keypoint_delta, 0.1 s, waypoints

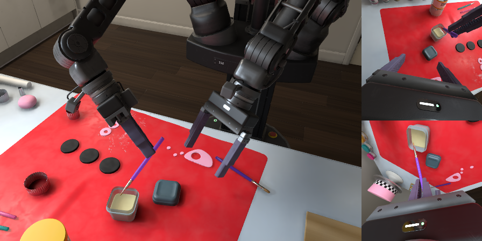R -75 491 454, 54 77 -34, -11 47 87, 8. L 54 523 461, -45 83 -33, -60 0 80, 101. Camera 652, 0 67 75, 100 0 0

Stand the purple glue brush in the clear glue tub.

R490530490499504507500496493 L501500500499500499499501499
